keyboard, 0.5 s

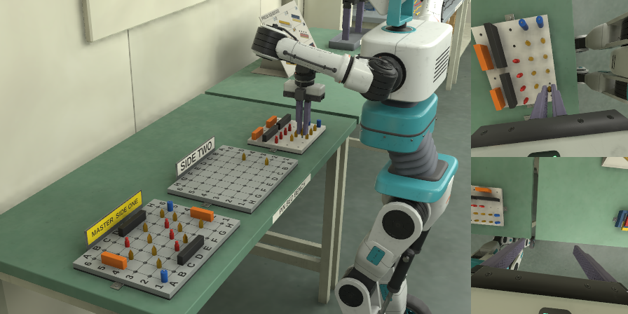R 440 578 2348, 0 100 0, 50 0 87, 128. L 221 810 1944, 0 100 0, 89 0 -45, 10. Base. Camera 856, 0 42 91, 100 1 0

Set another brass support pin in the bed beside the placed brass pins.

L> a70 r21 s71 x10
